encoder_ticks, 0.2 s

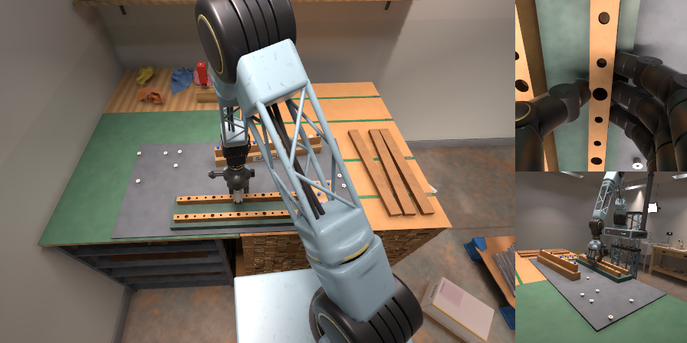R joints -28 43 -8 119 19 24 8, 552 212 72, -8 1 -100, 99 -7 -9, 15, tips 0 -21 175, 30 18 179, 0 18 179, -30 18 178. Torso joints 728. Camera 14 195 939, 60 -7 -80, -11 -99 0
1725,2538,1962,3402,2269,2316,2144,15,0,-21,175,30,18,179,0,18,179,-30,18,178,728

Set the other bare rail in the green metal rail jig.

1725,2541,1963,3404,2270,2309,2144,0,0,5,164,30,-1,171,0,-1,171,-30,-1,170,728
